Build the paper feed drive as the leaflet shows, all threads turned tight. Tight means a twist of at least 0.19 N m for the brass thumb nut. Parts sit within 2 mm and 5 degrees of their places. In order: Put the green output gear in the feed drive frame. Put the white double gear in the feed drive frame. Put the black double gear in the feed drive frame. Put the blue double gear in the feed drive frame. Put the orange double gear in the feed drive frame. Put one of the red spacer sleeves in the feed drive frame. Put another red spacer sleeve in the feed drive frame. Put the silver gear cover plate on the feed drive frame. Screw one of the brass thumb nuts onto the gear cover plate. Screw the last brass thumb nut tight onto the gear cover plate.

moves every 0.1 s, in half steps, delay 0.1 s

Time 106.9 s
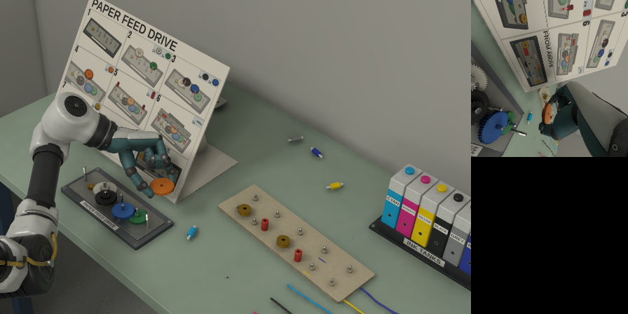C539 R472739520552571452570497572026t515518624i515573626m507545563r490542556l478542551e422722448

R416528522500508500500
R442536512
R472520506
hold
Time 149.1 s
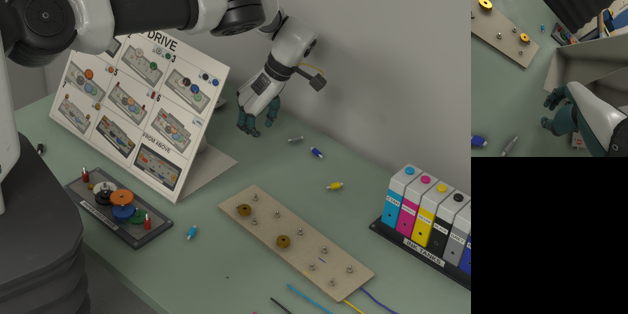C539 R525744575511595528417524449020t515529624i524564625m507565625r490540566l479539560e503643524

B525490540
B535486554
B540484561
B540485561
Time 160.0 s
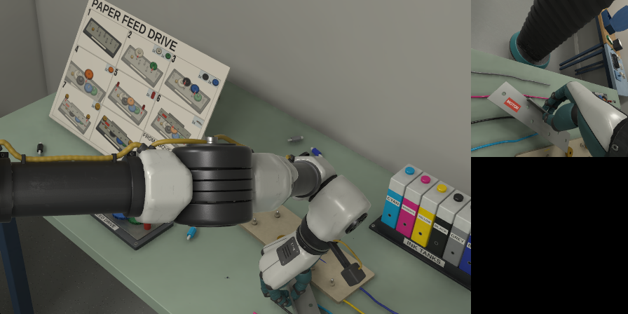C539 R534745457519596523406524477000t515538624i523553625m507553625r489543556l478542551e498645413

R478484544498530500500
R474480560498538498500
R474482558498538498500
R476480560498540498500
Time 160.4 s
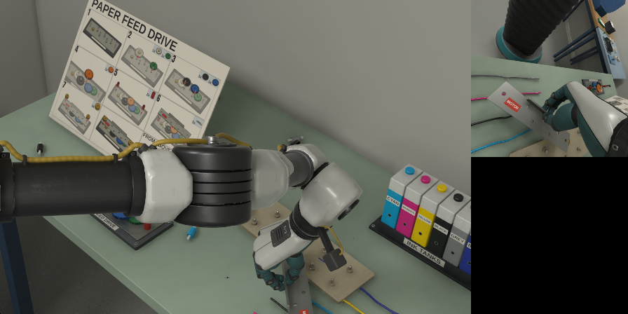C539 R531743465523596517403524495000t515538624i523553625m507553625r489543556l478542551e498645414

R476482558498540500500
R478482558498540498500
R476484558498538498500
R476482560498538498500
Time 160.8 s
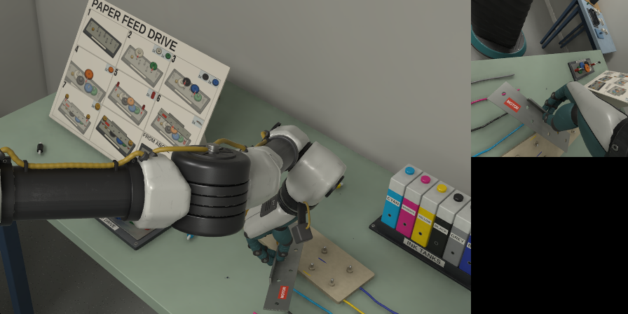C539 R528740477527596508406525522000t515538624i523553625m507553625r489543556l478542551e497648415

R476484560500540500500
R474484556500540500500
R472484554498540498500
R466484554498538498500
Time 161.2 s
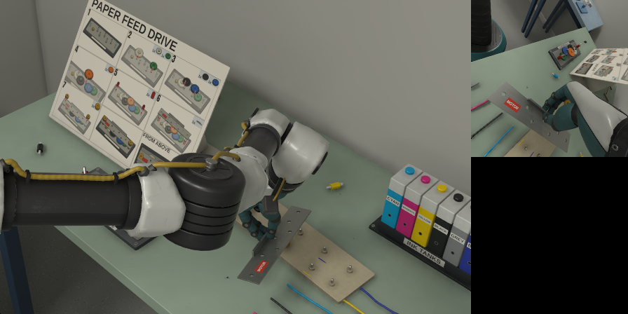C539 R523738489528596499415525546000t515538624i523553625m507553625r489543556l478542551e495655417

R462486552498540498500
R458486548498540498500
R454488546498540500500
R452488542498538500500
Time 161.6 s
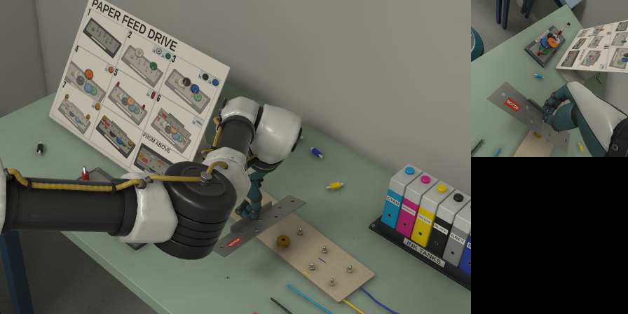C539 R516736500528596490431527567000t515538624i523553625m507553625r489543556l478542551e492661419

R450490540498538500500
R448490538500540498500
R448490536504540498500
R448490534506540496500
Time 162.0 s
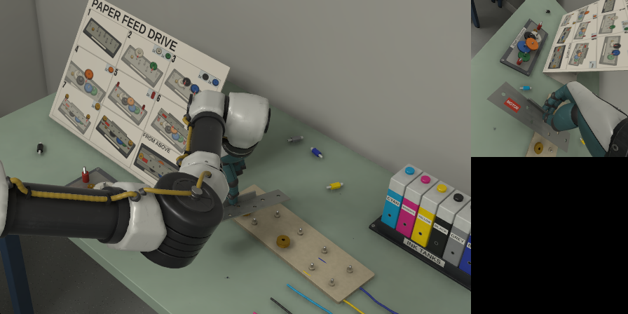C539 R506735508524595482451528582000t515538624i523553625m507553625r489543556l478542551e488668421

R446492532506538496500
R444492530506538498500
R444492528506538498500
R444494526506538496500
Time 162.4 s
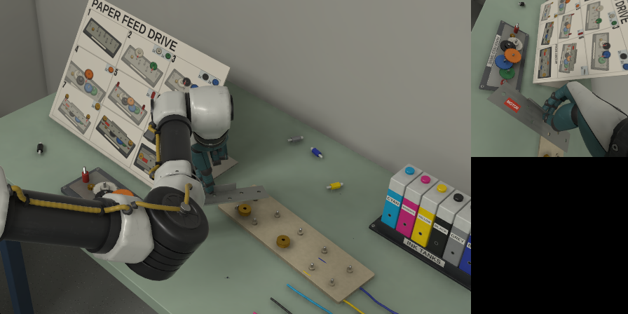C539 R496734514520596480475525594000t515538624i523553625m507553625r489543556l478542551e483675422

R442494524508538496500
R438494520508540498500
R440494516506540498500
R438496516506538496500
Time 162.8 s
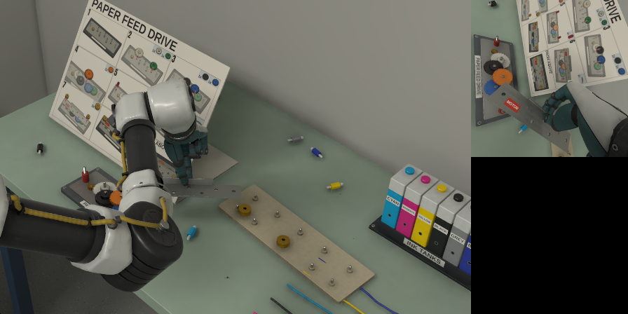C539 R484733519516597480502520598000t515538624i523553625m507553625r489543556l478542551e474684425

R438496516506538496500
R438496516506538496500
R440496514506538498500
R440496514506538498500
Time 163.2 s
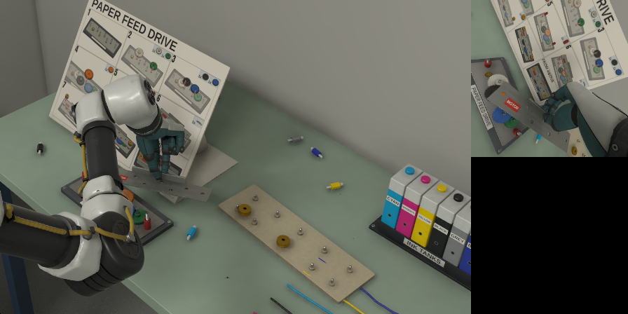C539 R472733523513597480528516595000t515538624i523553625m507553625r489543556l478542551e460693429

R440498514506538496500
R438500514506538496500
R440506512506538496500
R452526510506534498500
